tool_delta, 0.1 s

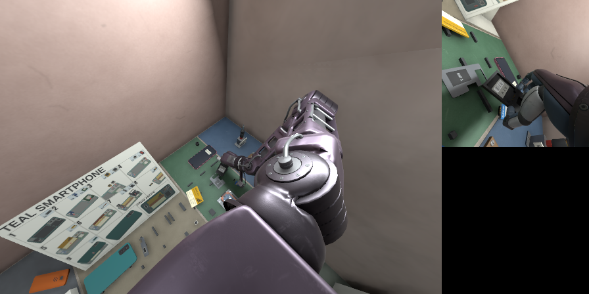R 21 651 331, -8 94 33, -87 -23 44, 24, tips 14 14 90, 13 64 92, 5 38 54, -9 35 48, -18 35 44. Base. Camera 707, 0 84 55, 100 0 0

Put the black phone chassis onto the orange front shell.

R533476481500502461485t499504500i500496499m500500500r500500500l500500500 B500500500
